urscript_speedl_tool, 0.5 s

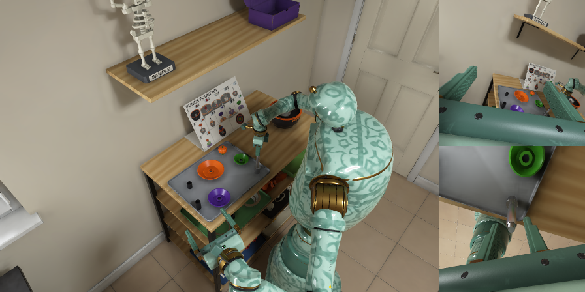R 151 1116 1106, 0 100 -1, 25 1 97, 38. L -73 791 486, -49 7 87, 86 -17 49, 110. Base. Camera 1289, -3 70 72, 100 4 0

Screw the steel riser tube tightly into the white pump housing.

speedl(in_tool([-0.002, 0.001, 0.070, -0.01, 0.01, 0.00]), a=5) # right
rq_move(167) # right
speedl(in_tool([0.000, 0.000, 0.000, 0.00, 0.00, 0.00]), a=5) # left
rq_move(0) # left
set_base([0.000, 0.000, 0.000])
